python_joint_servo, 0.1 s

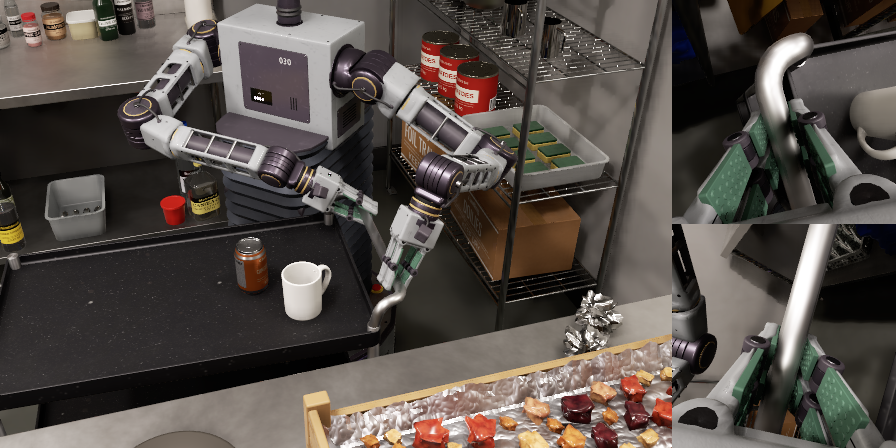R joints 77 -2 -92 91 -72 31 -136, 316 384 22, -32 83 -46, 32 -36 -87, 21. L joints -11 61 31 108 76 -87 49, 516 549 24, 46 -19 -87, 59 -66 46, 21. Torso joints 257. Camera 1597 1048 951, -72 -42 -55, -49 87 -2
right.servo_j([1.336, -0.033, -1.610, 1.595, -1.262, 0.536, -2.367])
right.gripper.move(0.021)
left.servo_j([-0.189, 1.064, 0.545, 1.893, 1.324, -1.511, 0.856])
left.gripper.move(0.021)
torso.move(0.257)

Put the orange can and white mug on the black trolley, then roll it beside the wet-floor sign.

right.servo_j([1.349, 0.034, -1.603, 1.638, -1.243, 0.550, -2.350])
right.gripper.move(0.000)
left.servo_j([-0.078, 1.126, 0.368, 1.886, 1.356, -1.437, 0.882])
left.gripper.move(0.000)
